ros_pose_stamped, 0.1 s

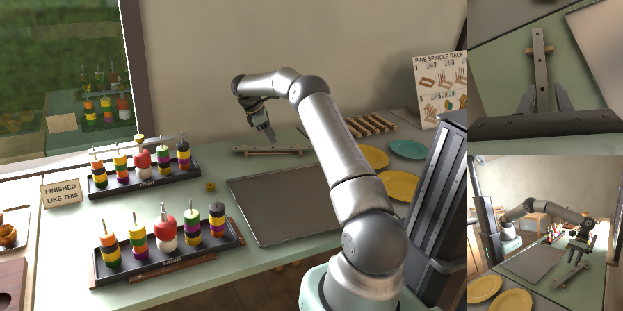R -85 -656 74, -47 18 -86, 35 94 0, 33. Base. Camera 467 358 718, -31 -79 -53, -93 36 1
pose: {position: {x: -0.0850, y: -0.6559, z: 0.0739}, orientation: {x: -0.170, y: -0.950, z: -0.048, w: 0.256}}
gripper: {position: 0.0328}
base: {forward: 0.0000, left: 0.0000, turn_left: 0.000}

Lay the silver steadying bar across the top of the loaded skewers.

pose: {position: {x: -0.0903, y: -0.6632, z: 0.0679}, orientation: {x: -0.163, y: -0.952, z: -0.042, w: 0.257}}
